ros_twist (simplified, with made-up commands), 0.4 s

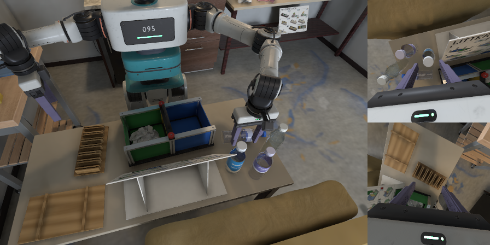R 367 -371 1083, 0 0 -100, -95 -30 0, 90. L 571 281 993, 0 0 -100, -2 -100 0, 70. Base. Camera 928 -20 1616, -61 13 -79, 19 98 1

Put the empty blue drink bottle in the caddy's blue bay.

right_twist: {linear: {x: 0.000, y: 0.000, z: 0.000}, angular: {x: 0.00, y: 0.00, z: 0.00}}
right_gripper: {position: 0.090}
left_twist: {linear: {x: 0.000, y: 0.002, z: -0.089}, angular: {x: -0.01, y: 0.01, z: 0.00}}
left_gripper: {position: 0.071}
cmd_vel: {linear: {x: 0.000, y: 0.000}, angular: {z: 0.000}}
